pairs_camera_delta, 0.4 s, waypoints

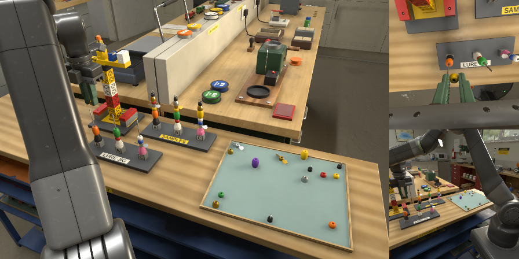R -326 -92 883, 3 82 58, 92 21 -34, 15. Base. Camera 624, -3 -82 -58

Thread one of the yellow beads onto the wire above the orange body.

position x=-17 y=+1 z=+3 rotation rx=+0.1 ry=-0.2 rz=+0.3 grip=-5
